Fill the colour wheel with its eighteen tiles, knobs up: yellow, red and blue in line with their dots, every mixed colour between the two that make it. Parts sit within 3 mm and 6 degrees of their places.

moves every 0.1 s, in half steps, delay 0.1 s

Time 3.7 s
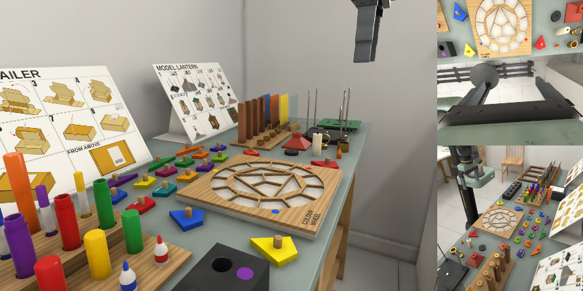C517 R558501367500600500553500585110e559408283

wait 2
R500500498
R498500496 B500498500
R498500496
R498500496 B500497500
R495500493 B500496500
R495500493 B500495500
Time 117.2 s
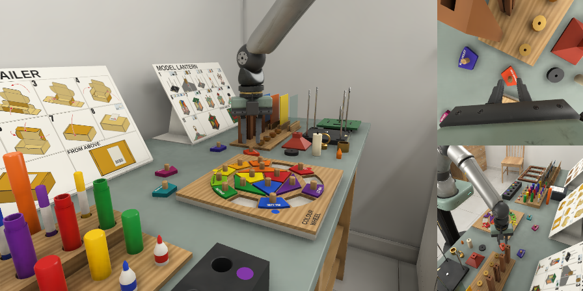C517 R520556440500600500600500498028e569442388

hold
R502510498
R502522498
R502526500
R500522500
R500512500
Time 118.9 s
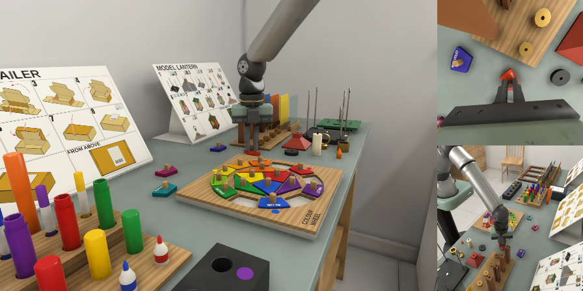C517 R520560440500600500600500497011e568443389

R513444460500478500500
R521460445500470500500
R524482438500464500500e531458476
R526494436500464498500e528464478
R524498434500464498500
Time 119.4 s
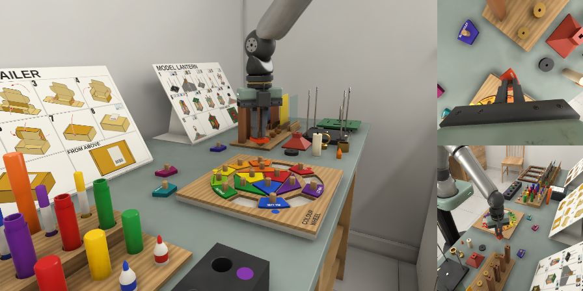C517 R524548428500600500598500520011e575431382

R524500434500464500500
R526504434498464500500
R524510436498464500500
R521520441500468500500
R515528460500478498500
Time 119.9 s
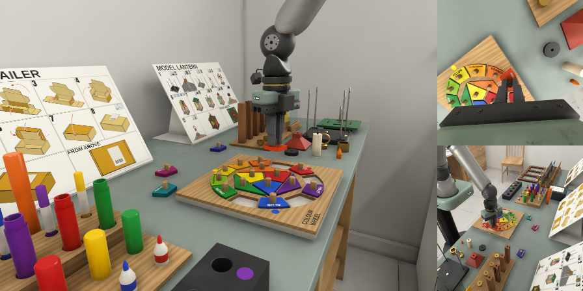C517 R531549410500600500585500553011e581423375

R508530481500490498500
R503522494500496500500
hold
hold
hold
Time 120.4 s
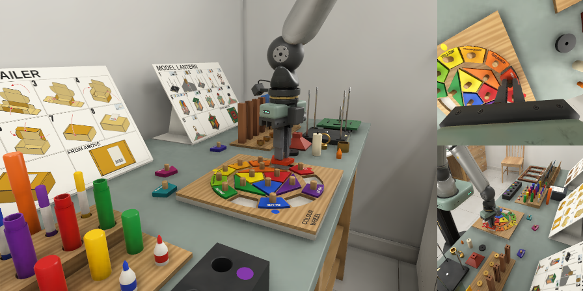C517 R534555404500600500579500562011e579423375

R500506500
R500510500
R500510500
R502508500
R500510500
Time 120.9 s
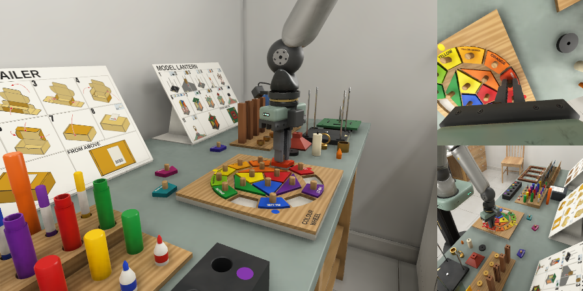C517 R534557404500600500579500562011e579424376

R500510500
R500508500
hold
hold
R500500500500500500517
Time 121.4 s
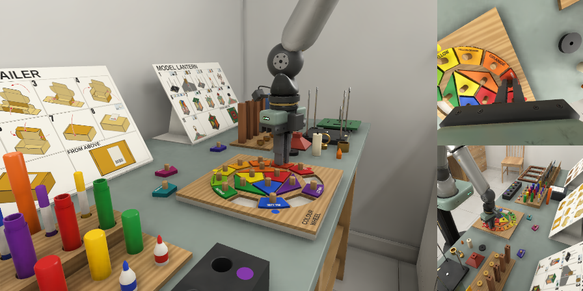C517 R534558404500600500579500562011e578425377

hold
hold
hold
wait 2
R494484499
R483468494
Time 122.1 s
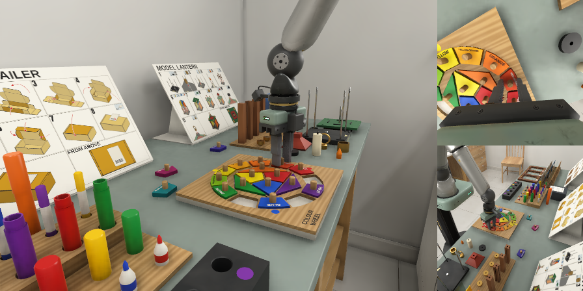C517 R534558404500600500579500562028e578425377

R456468485
R427480477
R410492471
R405498470
R403500470
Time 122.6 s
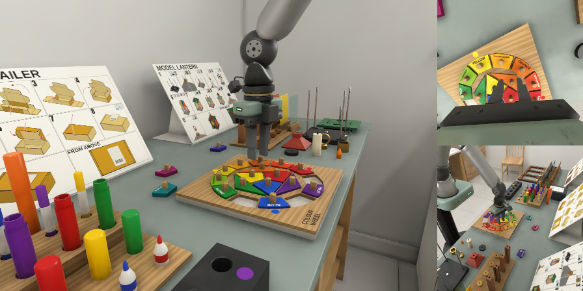C517 R516552398500600500579500562028e572425373

R401500468e449532494
R403500468
R403500470
R401500468
R403502470
